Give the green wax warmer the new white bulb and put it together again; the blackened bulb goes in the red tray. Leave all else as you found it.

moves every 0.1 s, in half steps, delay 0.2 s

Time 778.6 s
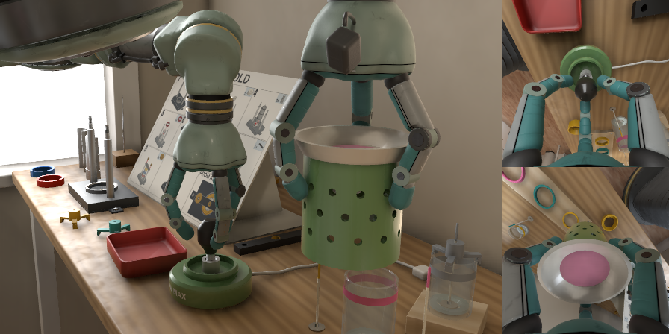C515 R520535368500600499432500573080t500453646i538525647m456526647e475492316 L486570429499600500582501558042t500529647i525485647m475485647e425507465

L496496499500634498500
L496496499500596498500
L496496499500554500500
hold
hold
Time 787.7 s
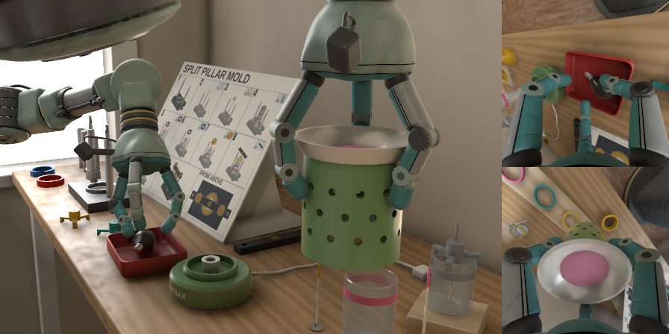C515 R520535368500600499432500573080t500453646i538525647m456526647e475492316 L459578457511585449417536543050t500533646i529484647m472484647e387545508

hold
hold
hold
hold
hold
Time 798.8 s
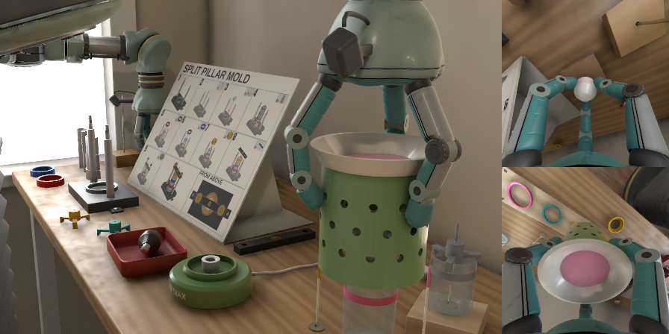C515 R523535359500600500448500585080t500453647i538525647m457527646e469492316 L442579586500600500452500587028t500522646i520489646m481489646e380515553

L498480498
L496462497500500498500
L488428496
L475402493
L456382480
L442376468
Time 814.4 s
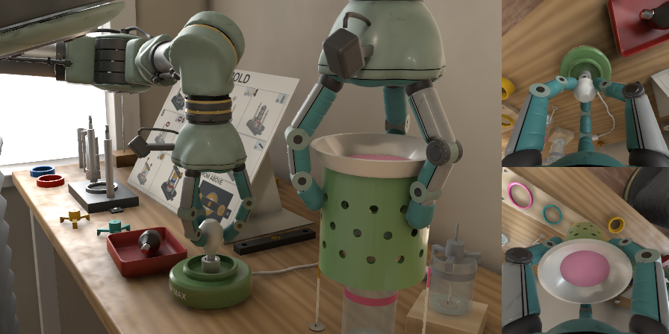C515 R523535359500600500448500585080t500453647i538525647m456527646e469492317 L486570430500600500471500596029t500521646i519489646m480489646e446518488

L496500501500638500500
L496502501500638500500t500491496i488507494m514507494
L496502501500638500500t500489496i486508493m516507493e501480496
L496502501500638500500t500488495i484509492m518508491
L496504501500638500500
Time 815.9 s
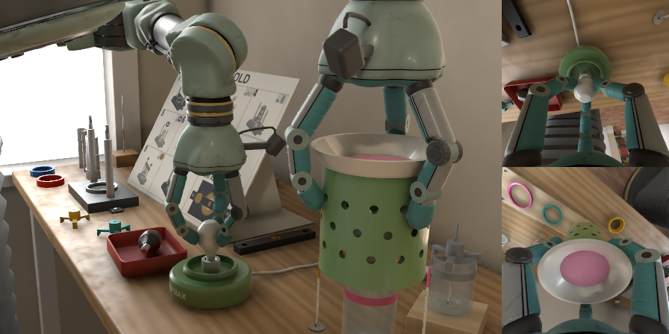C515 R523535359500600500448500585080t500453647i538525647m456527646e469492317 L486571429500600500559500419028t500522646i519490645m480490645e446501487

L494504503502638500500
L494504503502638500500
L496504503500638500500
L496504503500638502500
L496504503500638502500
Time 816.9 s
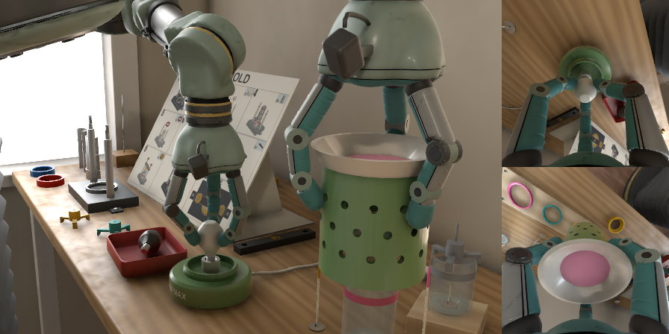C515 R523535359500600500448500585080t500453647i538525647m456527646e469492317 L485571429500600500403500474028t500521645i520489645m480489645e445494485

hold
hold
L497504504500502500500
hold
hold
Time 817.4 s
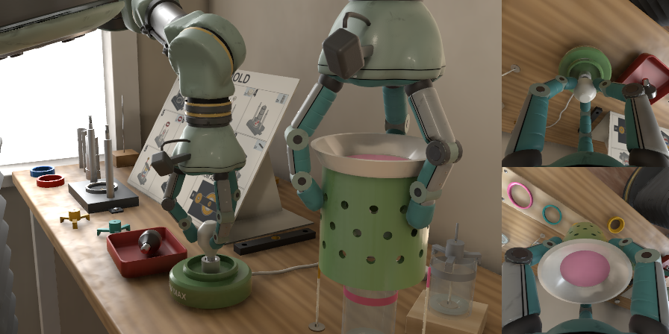C515 R523535359500600500448500585080t500453647i538525647m456527646e469492317 L485571429500600500400500507028t500521645i520489645m481489645e445493485

L498498502500500500500
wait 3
L496498501500500500500
hold
Lt500487494i483508491m516509492
hold
Lt500488495i483507492
L498500502500498498500t500494498i492504497m508504497
L497502504500496498500t500501500i500501500m501500500
L497504504500492498500t500502500i501499500m499499500
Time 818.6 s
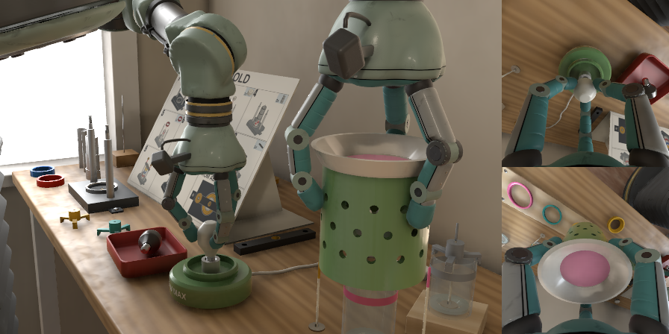C515 R523535359500600500448500585080t500453647i538525647m456527646e469492317 L485571429500600500400500507029t500522646i520489646m480489646e445493485

L497504504500492500500t500503500i502499500m498499500
L496504501500466500500t500503500i502498500m497498500
L496498501500428500500
L496496499500392500500i501499500m499499500
L496494501500372500500
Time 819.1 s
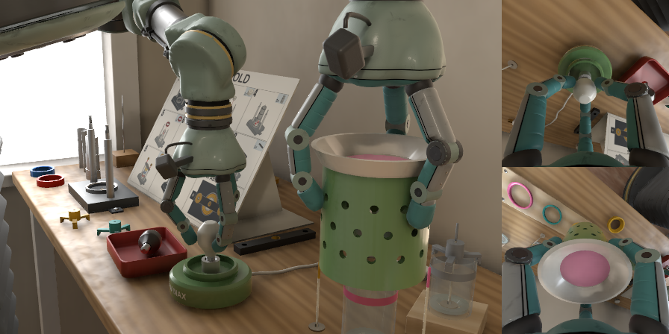C515 R523535359500600500448500585080t500453647i538525647m456527646e469492317 L485572430500600500400500490036t500526646i523487646m477487646e445494485

L498496502500366500500t500502500i501499500m499500500
L498496502500364498500t500503500i502499500m498499500
L498496502500364498500t500503501m498499501
L496496499500362500500i501499501
L496496501500362500500
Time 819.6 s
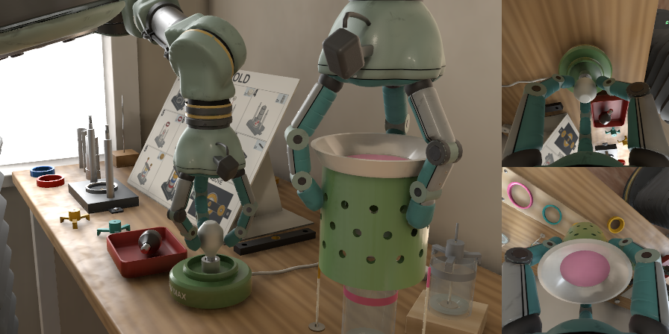C515 R523535359500600500448500585080t500453647i538525647m456527646e469492317 L486571430500600500448501415040t500528646i525486646m476486646e445496486

L496498501500362500500
L498496502500364500500e504526501
L498496502500364500500
L498496502500364500500
L496496501500362500500
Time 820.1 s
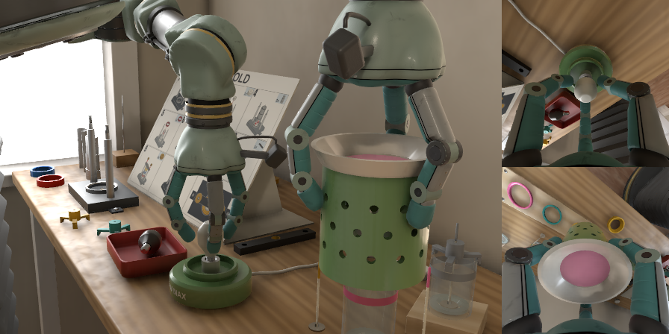C515 R523535359500600500448500585080t500453647i538525647m456527646e469492317 L485571430499600500549501413042t500529647i525486647m475485647e446499486

L496496501500362498500
L496498501500362500500
L498496502500364500500
L498496502500364500500
L498496502500364500500
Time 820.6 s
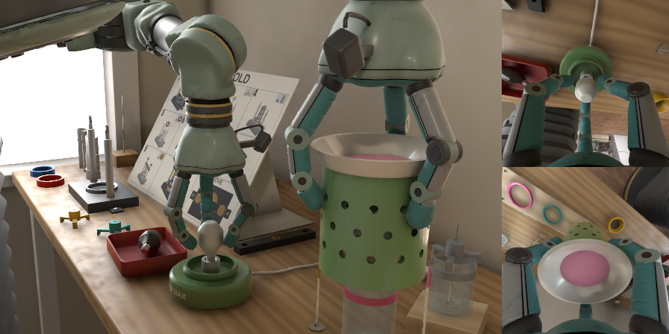C515 R523535359500600500448500585080t500453647i538525647m456527646e469492317 L486571430499600500600501491042t500529647i525486647m475485647e446503488

L496496499500364500500
L496496499500362500500e502530498
L496496499500362500500
L496498501500362500500
L498496502500364500500
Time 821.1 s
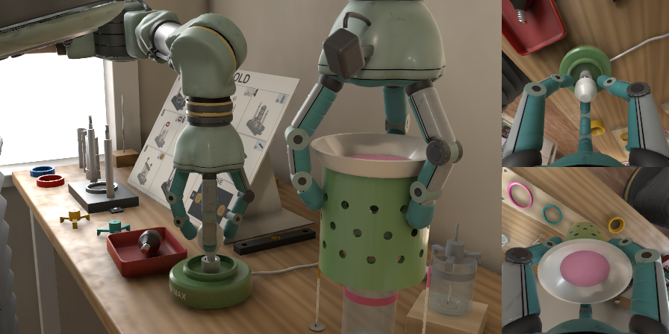C515 R523535359500600500448500585080t500453647i538525647m456527646e469492317 L485571429500600499571501570042t500529647i525486647m475485647e446508488

L498498502500364500500
L498496502500364500500
L496498501500364500500e501538494
L496496501500364500500
L496496501500390500500
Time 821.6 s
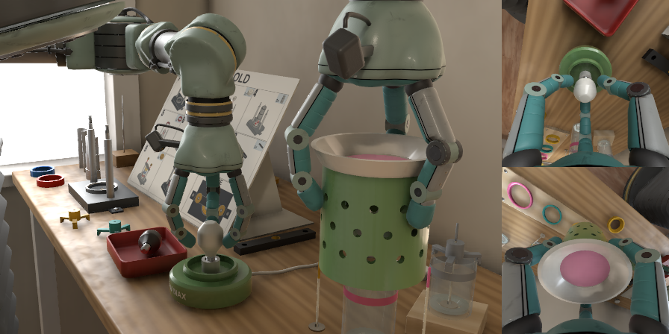C515 R523535359500600500448500585080t500453647i538525647m456527646e469492317 L486571430500600499484501599042t500529647i525486647m475485647e446513489

L496496501500432500500
L496498499500470500500
hold
hold
L498496502
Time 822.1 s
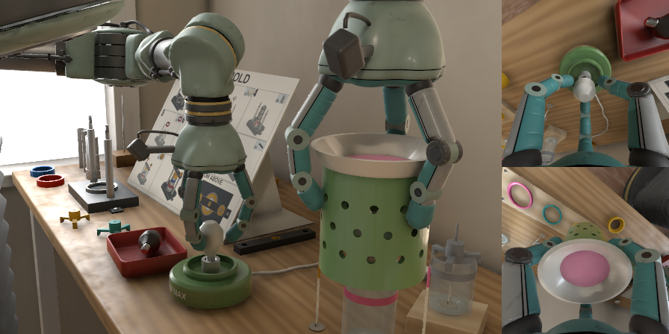C515 R523535359500600500448500585080t500453647i538525647m456527646e469492316 L485571429500600499439501579042t500529647i525486647m475485647e446517488

Lt500495500i495503500m505503500
Lt500488500i489506500m511506500
Lt500488500i489506500m511506500
Lt500498499i496502498m503502498
Lt500495496i491505494m509505494
Lt500489494i484509490m516510490
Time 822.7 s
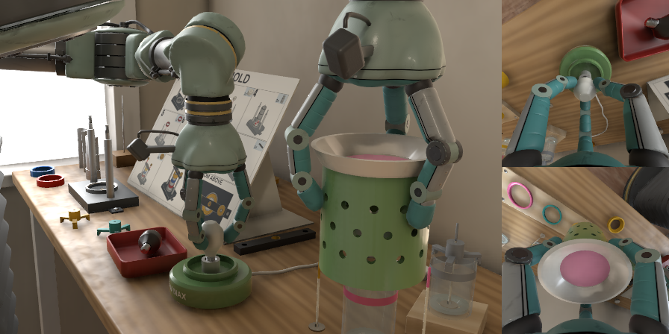C515 R523535359500600500448500585080t500453647i538525647m456527646e469492316 L485570430500600499439501579031t500523647i520488648m479488648e446517488

L496498501500510500500t500487493i481511489m519511489
L496496501500548500500i482510490m518510490
L496498501500590500500m518510491
L498498502500622500500t500488495
L496498501500634500500i483510491
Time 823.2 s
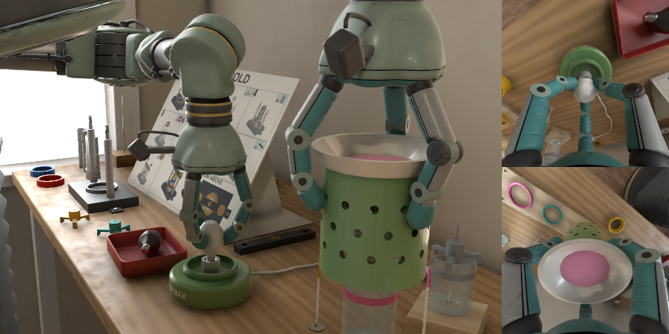C515 R523535359500600500448500585080t500453647i538525647m456527646e469492316 L485571429500600500464500593028t500521645i519489646m480489646e446516488

L496500501500638500500
L496500501500638500500
L496500501500638500500
L496502501500640500500
L496502501500640500500
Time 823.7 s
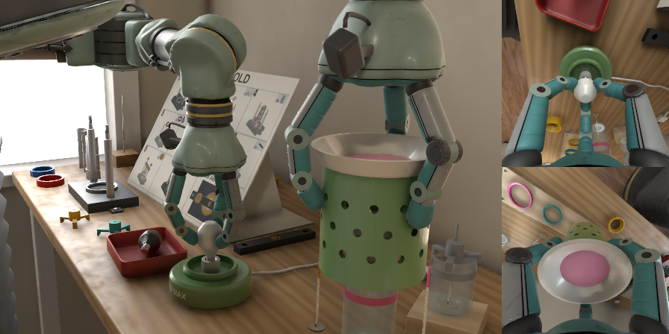C515 R523535359500600500448500585080t500453647i538525647m456527646e469492316 L486571430500600500556500583028t500522646i519489646m480489646e446509488

L496504501500640500500
L496504501500640500500e501486492
L496504501500640500500
L496504501500640502500
L496502501500638502500
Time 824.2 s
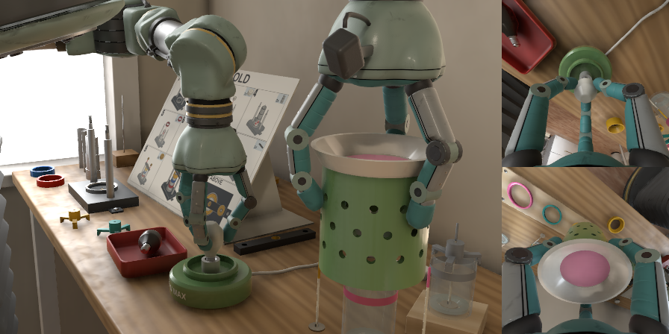C515 R523535359500600500448500585080t500453647i538525647m456527646e469492317 L486571430500600500600500498028t500522646i519490646m480490646e446504488

L496504501500638502500m519508491
L496502501500640500500
L494504501500640500500
L494504501500640500500
L494504503500640500500
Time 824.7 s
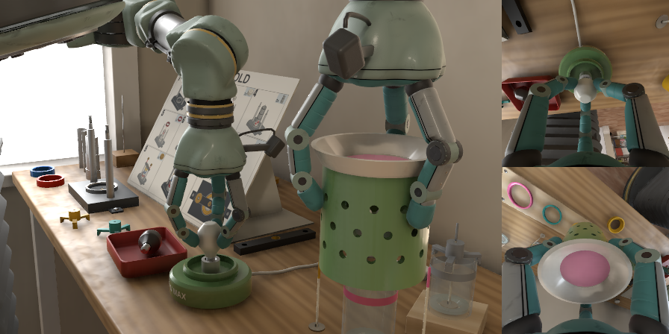C515 R523535359500600500448500585080t500453647i538525647m456527646e469492317 L486571429500600500554500416028t500522646i519490646m480489646e446499486

L494504503500640500500
L494504503500640500500
L496504503500640500500
L496504503500638500500e501500496
L496504503500638500500
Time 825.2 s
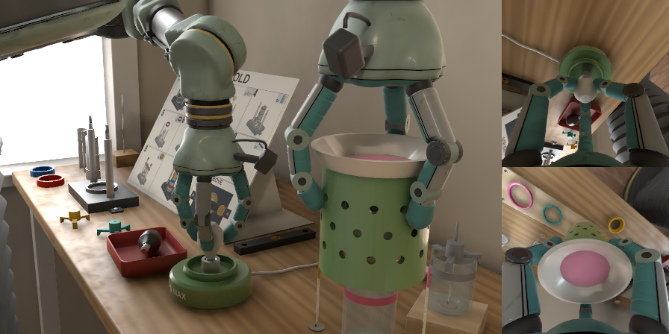C515 R523535359500600500448500585080t500453647i538525647m456527646e469492317 L486572429500600500470500405028t500522646i520490646m481489646e445496486

L496504503500640500500
L496504503502640500500
L496504503502640500500
L496504503502630500500
L496504503500592500500
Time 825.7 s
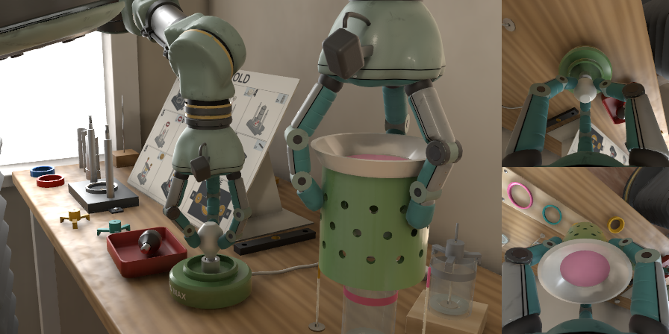C515 R523535359500600500448500585080t500453647i538525647m456527646e469492317 L486572429501600500402501482028t500522646i520490646m481489646e445494485

hold
hold
L496502503500504500500
hold
L498498502
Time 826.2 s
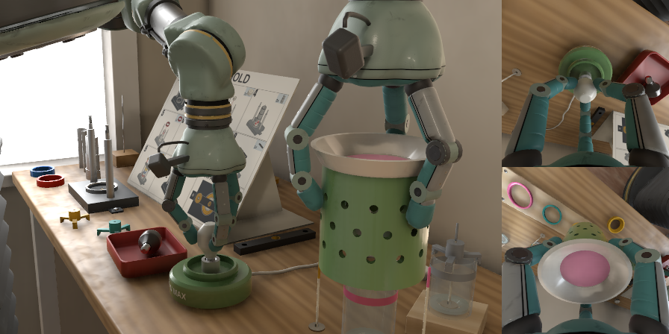C515 R523535359500600500448500585080t500453647i538525647m456527646e469492317 L486572429501600500401501512028t500522646i520490646m481489646e445493485

Li482508491m517510491
hold
hold
hold
L496498501
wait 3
L496500501500498500500t500492497i488505495m512506495
L496502503500496500500t500498499i497501499m503502499
L496504503500494500500t500501500i501500500m499500500
L496504503500486500500t500503500i502499500m498499500
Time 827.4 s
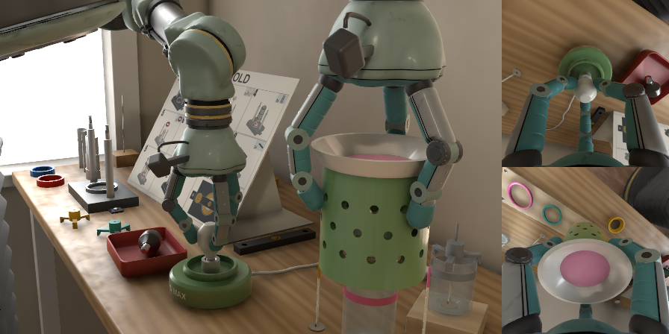C515 R523535359500600500448500585080t500453647i538525647m456527646e469492317 L486572429500600500401500512029t500522646i520489646m480488646e445493484

L498502502500450500500t500504500i502498500m497499500
L498500502500410500500t500504500i502498500m497499500
L498496502500378500500
L496494501500364500500i502499500m498499500
L496494501500360498500t500501500
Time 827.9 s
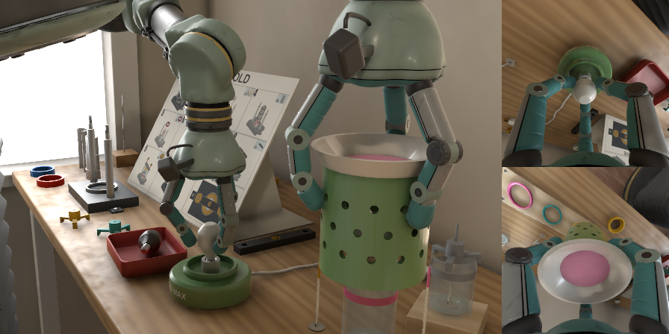C515 R523535359500600500448500585080t500453647i538525647m456527646e469492317 L486572430500600500404500472038t500527646i523487646m477487646e445494485

L496494499500358498500t500502501i501499500m499499500
L498494500500360498500i501499500m499499500
L498494502500360500500
L498494502500358500500
L496496501500358500500
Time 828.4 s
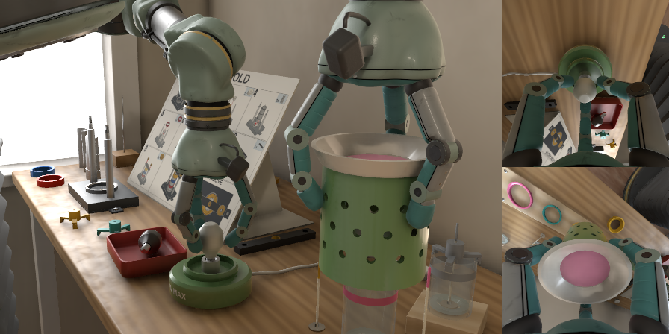C515 R523535359500600500448500585080t500453647i538525647m456527646e469492317 L485572430500600501471501404042t500529647i525486646m475486646e445495485

L496496501500358500500
L496496501500360500500e504524501
L498494502500360498500
L498494502500366498500
L498496502500402500500
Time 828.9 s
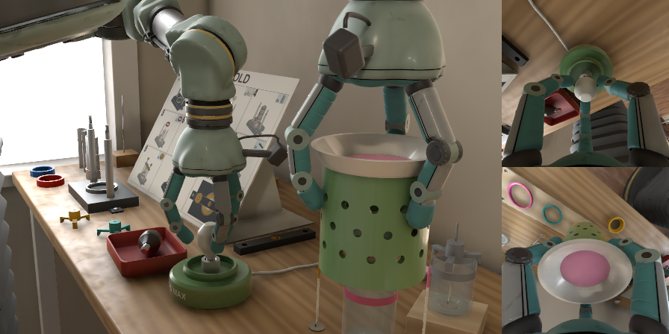C515 R523535359500600500448500585080t500453647i538525647m456527646e469492317 L485571430499600500556501417042t500529647i525486646m475485646e445498486

hold
L498498502500480500500
hold
hold
hold
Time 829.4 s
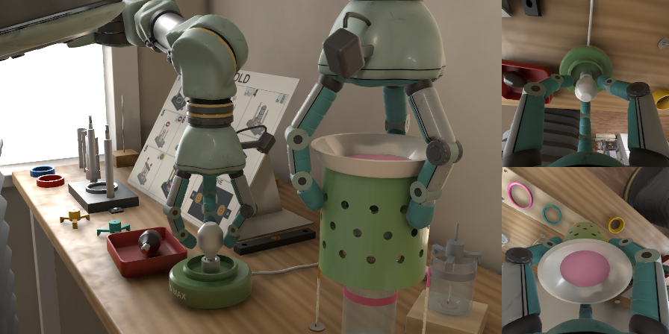C515 R523535359500600500448500585080t500453647i538525647m456527646e469492317 L486571430499600500590501457042t500529647i525486646m475485646e446500487

Lt500492500i493504500m506504500
L496496501t500488500i490506500m510506500
Lt500488500i490506500
Lt500498499i499500499m501501499
Lt500492495i491505494m509506494
Lt500484491i482510489m518511489
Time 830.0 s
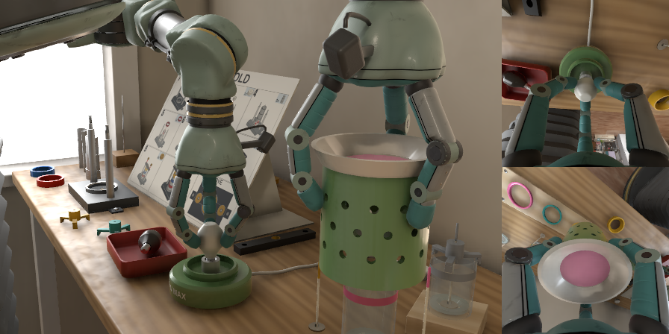C515 R523535359500600500448500585080t500453647i538525647m456527646e469492317 L486571430500600500590501457030t500523648i520489648m480488648e446500487

Lt500480490i478512487m522513487
Li480512488
L496496501500522500500
L496496501500562500500t500482491
L496498501500602500500
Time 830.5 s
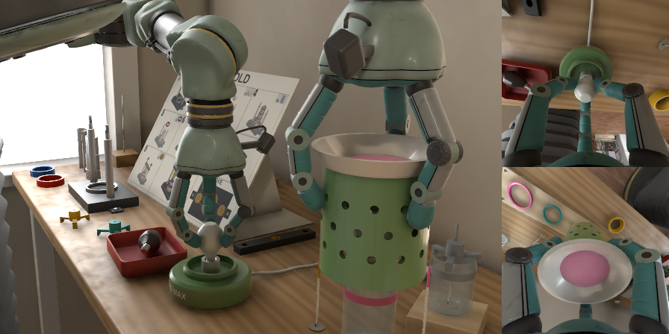C515 R523535359500600500448500585080t500453647i538525647m456527646e469492317 L486571430499600500590501455028t500522646i518489645m481489646e446500487

L496498501500624500500
L496500501500632500500
L496500501500634500500
L496500501500634500500
L496502501500634500500
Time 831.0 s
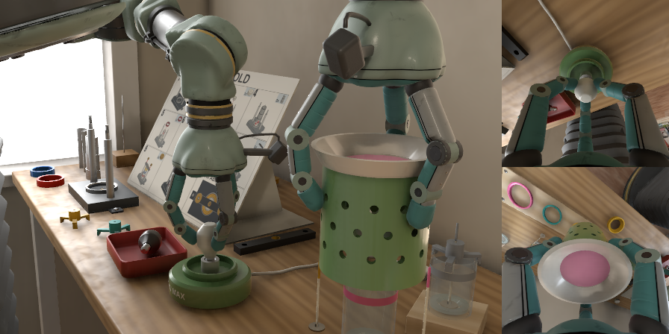C515 R523535359500600500448500585080t500453647i538525647m456527646e469492317 L486572430500600501530501405028t500522646i518489645m481489645e445497486

L496502501500634500500
L496502501500634500500
L496504503500612500500
L496502503500572500500
hold
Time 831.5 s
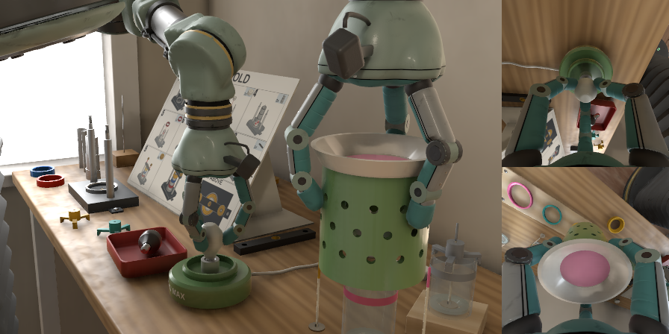C515 R523535359500600500448500585080t500453647i538525647m456527646e469492317 L486572429501600501438501422028t500522646i518489645m481489645e445494485

hold
hold
hold
L496504503500510500500m519513488
L496504503500522500500
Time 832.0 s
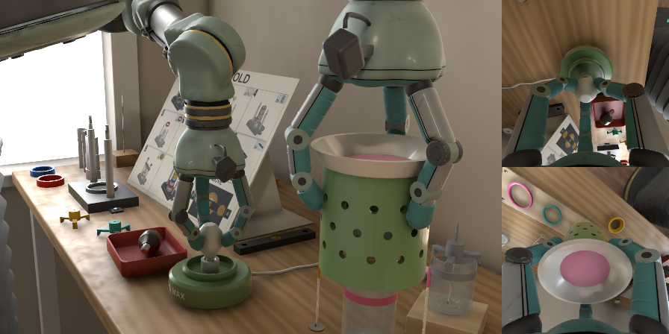C515 R523535359500600500448500585080t500453647i538525647m456527646e469492317 L486572429501600500431501428028t500522646i518489645m481489645e445494485

L496504503500532500500
L496506503500536502500
L496506503500536502500
L496506503500536500500
L496508503500536500500i482513489
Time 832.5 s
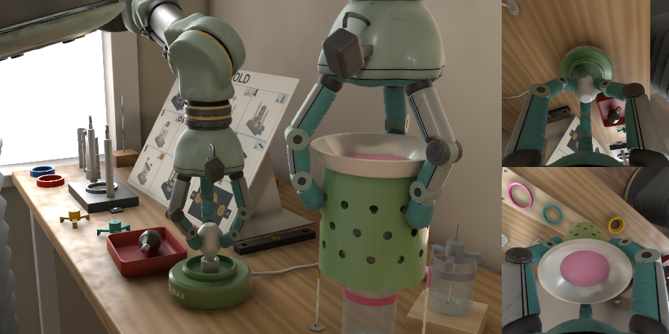C515 R523535359500600500448500585080t500453647i538525647m456527646e469492317 L486572429500600500418500443028t500522646i518489645m481489645e445494485

L496508503500536500500
L495508505500536500500
L495508505502536500500
L495508505502536500500
L495508505502536500500i484515490m522511489
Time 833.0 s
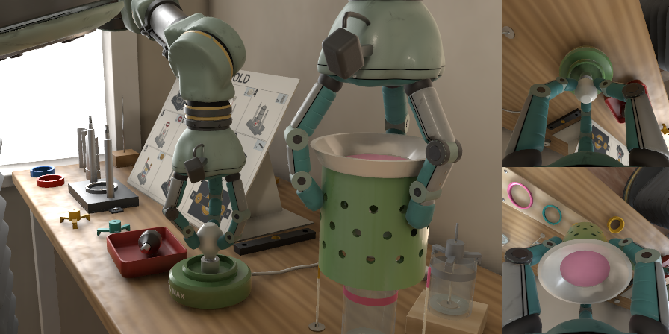C515 R523535359500600500448500585080t500453647i538525647m456527646e469492317 L486572429501600500405501468028t500522646i517489645m479490645e445493484

L495508505500530500500
L495508505500522500500
L495508505500516500500
L495508505500514500500
L495506505500512500500
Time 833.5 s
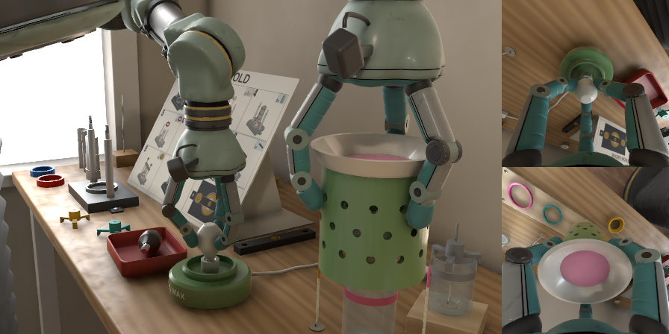C515 R523535359500600500448500585080t500453647i538525647m456527646e469492317 L486572429501600500401501484028t500522646i517488645m479490645e445493484

L495506505500512502500i485516490m523510489
L495508505500512502500
L495508505500514500500
L498498502500496498500i486518490m524508489
hold
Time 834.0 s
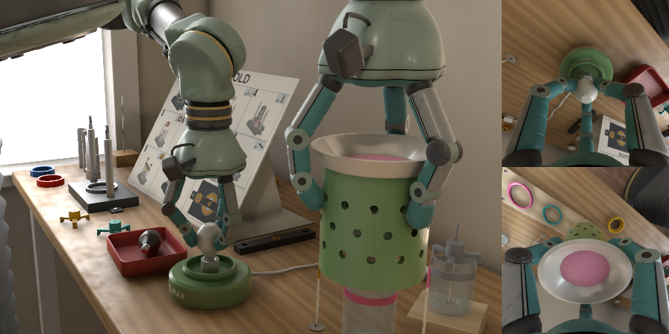C515 R523535359500600500448500585080t500453647i538525647m456527646e469492317 L486572429501600500400501493028t500522646i517488645m479491645e445493484

L498498502500492500500
hold
hold
Lt500491496i492508495m512504495
Lt500499500i499500500m501500500
Lt500501500i501499500m499499500
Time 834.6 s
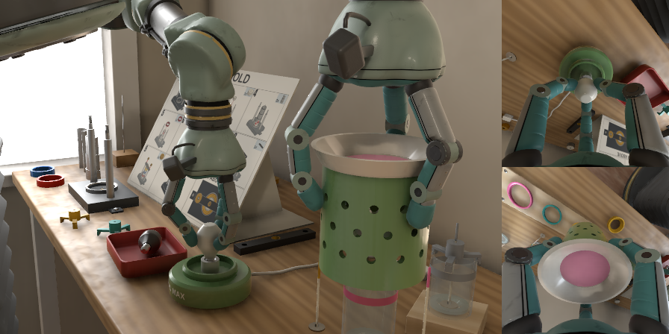C515 R523535359500600500448500585080t500453647i538525647m456527646e469492317 L486572429501600500401501489031t500524646i518487645m478490646e445492484

Lt500502500i502499500m498499500
Lt500503500i503499500m497498500
Lt500507500i508497500m494496500
Lt500508500i508497501m494495501
Lt500506500m496496501
Li504499501
Lm500498500
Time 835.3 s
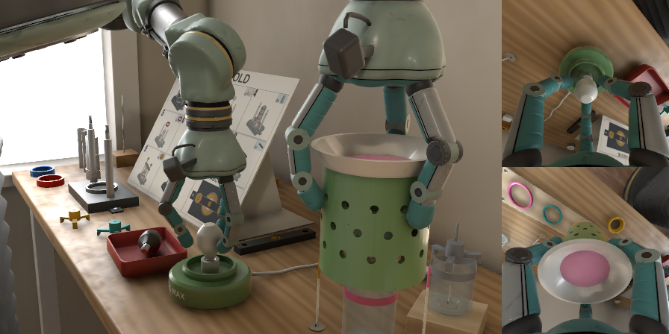C515 R523535359500600500448500585080t500453647i538525647m456527646e469492317 L486572429501600500401501490048t500533646i527484646m472485646e445493484

Lm500499500
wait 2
L496482501
R496494503 L496466501
R490494515 L496438501500494500500
R480494530500498500500 L495416505500488500500
R464494560500496500500 L491394519500480500500
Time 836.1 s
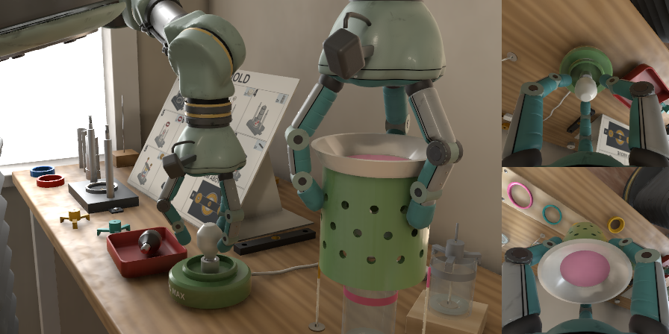C515 R523535359500600500448500585080t500453647i538525647m456527646e469492317 L486569429501600500401501489049t500533646i528484646m472484646e444490484

R450494584500492500500 L485384534500476500500
R439494607500492500500 L476392561500472500500
R434494618500490500500 L469408585500470500500
R432496620500490500500 L462436604500470500500
R431496622500490500500 L460458616500470500500
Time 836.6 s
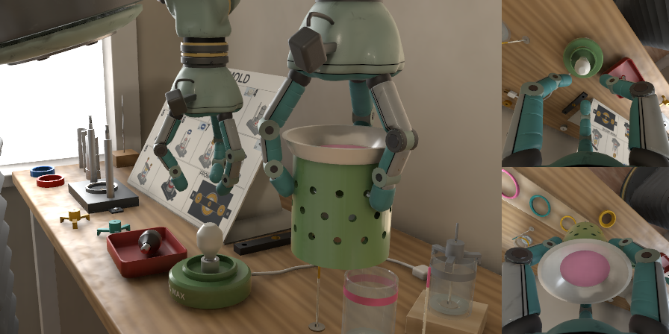C515 R515535373500600500445500583080t500453647i538525647m456527646e472493322 L484549435501600500403501475049t500533646i528484646m472484646e438476491

R432494620502490500500 L457478623500470500500
R432494620502492500500 L455490627500468502500
R430494620502490500500 L455496627500468502500
R430496620500490500500 L455498627500470502500
R430500620500490500500 L455498627500470500500
